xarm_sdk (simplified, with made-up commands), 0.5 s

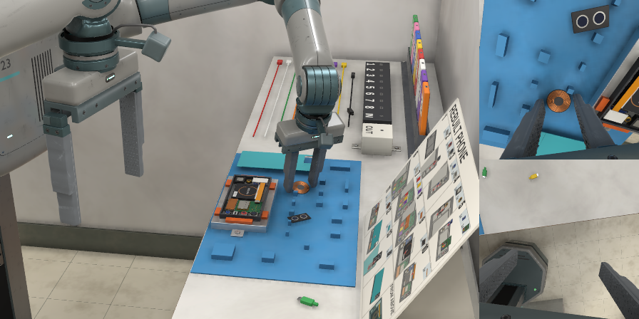R 523 -323 314, 0 0 -100, 0 -100 0, 128. L 542 321 18, -21 24 -95, -70 -72 -3, 45. Base. Camera 1047 -1011 768, -39 81 -44, 90 43 -1
right.set_servo_cartesian([523.2, -323.2, 313.8, 179.9, 0.1, -0.1])
right.set_gripper_position(850)
left.set_servo_cartesian([542.3, 321.4, 18.0, -178.3, 18.3, -43.5])
left.set_gripper_position(300)
base.move(0.0, 0.0, 0.0)

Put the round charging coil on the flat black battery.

right.set_servo_cartesian([523.4, -323.3, 313.7, 180.0, 0.1, -0.1])
left.set_servo_cartesian([542.2, 321.2, 16.9, -178.3, 18.4, -43.5])
left.set_gripper_position(202)
base.move(-0.1, 0.0, 0.0)
